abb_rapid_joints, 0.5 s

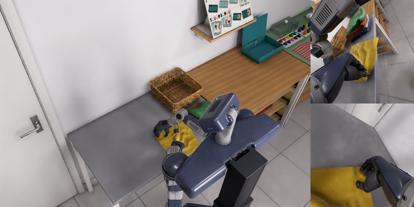R joints 12 24 -28 77 34 -67 -38, 532 -60 818, 2 3 -100, 64 77 4, 34, tips 15 22 124, 21 71 125, 4 71 126, -13 72 121, -27 74 109. L joints -31 -5 -7 111 10 -65 -28, 344 -44 844, 17 0 -99, -46 88 -8, 0, tips 15 -40 126, 20 -53 126, 3 -50 127, -12 -47 122, -28 -49 109. Torso joints 618. Base. Camera -398 676 2389, 55 -41 -73, -60 -80 0
T_ROB_R: MoveAbsJ [12.3,24.1,-27.6,77.2,34.5,-67.0,-38.2], vmax, fine, tool0;
T_ROB_R: g_MoveTo 34.0;
T_ROB_R: Set_thumb [15.2,22.0,124.3];
T_ROB_R: Set_index [20.7,71.3,125.0];
T_ROB_R: Set_middle [3.6,70.9,125.5];
T_ROB_R: Set_ring [-12.8,71.8,121.3];
T_ROB_R: Set_little [-27.5,74.2,109.2];
T_ROB_L: MoveAbsJ [-30.8,-4.9,-6.9,110.7,10.1,-64.7,-28.5], vmax, fine, tool0;
T_ROB_L: g_MoveTo 0.0;
T_ROB_L: Set_thumb [14.7,-40.0,126.1];
T_ROB_L: Set_index [20.0,-52.5,126.2];
T_ROB_L: Set_middle [3.4,-49.9,126.8];
T_ROB_L: Set_ring [-12.3,-47.1,121.8];
T_ROB_L: Set_little [-28.0,-49.3,109.1];
Set_torso [617.5];
Set_base [0.0,0.0,0.0];

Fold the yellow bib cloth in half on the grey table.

T_ROB_R: MoveAbsJ [12.2,23.9,-27.6,76.2,34.6,-66.0,-38.7], vmax, fine, tool0;
T_ROB_R: g_MoveTo 34.4;
T_ROB_R: Set_thumb [15.1,22.0,125.0];
T_ROB_R: Set_index [21.2,71.4,125.4];
T_ROB_R: Set_middle [3.6,70.9,125.3];
T_ROB_R: Set_ring [-12.7,71.9,121.2];
T_ROB_R: Set_little [-27.4,74.3,109.1];
T_ROB_L: MoveAbsJ [-30.8,-4.9,-6.8,110.6,10.2,-64.7,-28.5], vmax, fine, tool0;
T_ROB_L: Set_thumb [17.4,-64.6,117.3];
T_ROB_L: Set_index [19.5,-38.9,121.2];
T_ROB_L: Set_middle [4.5,-41.8,122.7];
T_ROB_L: Set_ring [-12.0,-47.0,121.6];
T_ROB_L: Set_little [-27.9,-50.1,109.1];
Set_base [0.0,-0.2,0.0];
